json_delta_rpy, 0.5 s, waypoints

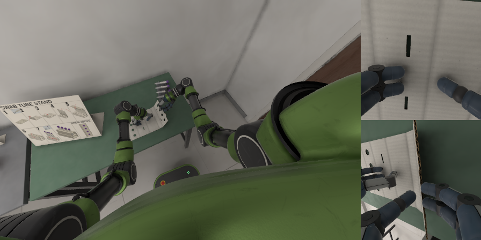R 566 -80 79, -4 54 -84, 6 -84 -54, 7, tips 0 -15 145, 12 9 144, -12 9 144. L 557 79 5, 0 4 -100, 8 -100 -4, 40, tips 0 29 130, 12 -28 130, -12 -28 130. Base. Camera 88 -22 832, 42 -16 -89, -36 -93 0

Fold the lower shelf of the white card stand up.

{"right": {"position": {"x": 3.0, "y": -12.8, "z": 5.4}, "rotation": {"roll": -0.1, "pitch": 0.1, "yaw": 0.1}, "grip": 0.10, "thumb": {"thumb_x": 0.0, "thumb_y": -0.2, "thumb_z": 0.4}, "index": {"index_x": 0.0, "index_y": 5.5, "index_z": 2.1}, "middle": {"middle_x": 0.0, "middle_y": 5.0, "middle_z": 2.0}}, "left": {"position": {"x": -1.1, "y": 0.1, "z": -11.1}, "rotation": {"roll": 1.5, "pitch": 0.5, "yaw": 0.3}, "grip": 0.44, "thumb": {"thumb_x": 0.0, "thumb_y": 14.8, "thumb_z": 5.6}, "index": {"index_x": 0.0, "index_y": 0.4, "index_z": 0.7}, "middle": {"middle_x": 0.0, "middle_y": 0.4, "middle_z": 0.7}}, "base": {"forward": 0.0, "left": -0.2, "turn_left": 0.0}}
